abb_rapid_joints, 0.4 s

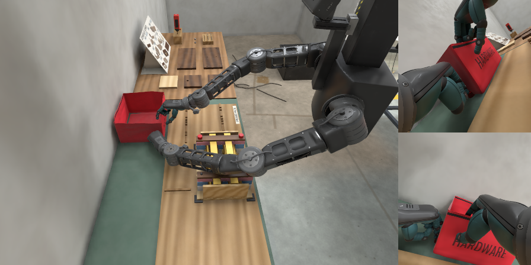R joints 80 4 -103 55 10 -32 104, 771 90 892, 48 31 -82, 84 8 53, 24, tips 15 19 125, 15 73 126, 6 43 74, -10 40 66. L joints 57 21 -60 37 144 -25 -92, 795 162 802, 48 -39 -79, -63 47 -62, 0, tips 21 -44 81, 17 -49 125, 6 -44 75, -10 -40 66. Torso joints 281. Base. Camera 360 920 1698, 18 -69 -70, -97 -25 -1
T_ROB_R: MoveAbsJ [80.5,3.9,-103.2,54.8,10.4,-32.0,104.1], vmax, fine, tool0;
T_ROB_R: g_MoveTo 23.7;
T_ROB_R: Set_thumb [15.1,19.4,124.6];
T_ROB_R: Set_index [15.0,72.8,125.6];
T_ROB_R: Set_middle [6.3,43.5,74.2];
T_ROB_R: Set_ring [-10.1,40.0,66.2];
T_ROB_L: MoveAbsJ [56.8,21.2,-59.8,37.0,144.5,-25.3,-92.0], vmax, fine, tool0;
T_ROB_L: g_MoveTo 0.0;
T_ROB_L: Set_thumb [21.2,-43.9,80.6];
T_ROB_L: Set_index [16.9,-49.3,124.9];
T_ROB_L: Set_middle [5.8,-43.7,74.7];
T_ROB_L: Set_ring [-10.2,-40.1,66.4];
Set_torso [281.1];
Set_base [0.0,0.0,0.0];

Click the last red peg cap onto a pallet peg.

T_ROB_R: MoveAbsJ [80.5,4.1,-103.2,55.3,10.5,-32.2,104.1], vmax, fine, tool0;
T_ROB_R: g_MoveTo 12.8;
T_ROB_R: Set_thumb [15.2,26.6,124.6];
T_ROB_R: Set_index [15.1,63.2,125.7];
T_ROB_R: Set_middle [6.2,43.2,74.6];
T_ROB_R: Set_ring [-9.3,40.0,65.7];
T_ROB_L: MoveAbsJ [56.4,21.0,-59.9,36.6,144.3,-25.2,-92.3], vmax, fine, tool0;
T_ROB_L: Set_thumb [21.1,-43.9,80.8];
T_ROB_L: Set_index [18.0,-40.1,121.9];
T_ROB_L: Set_middle [5.8,-43.8,74.7];
T_ROB_L: Set_ring [-10.3,-40.6,66.8];
Set_base [-0.1,-0.1,0.0];
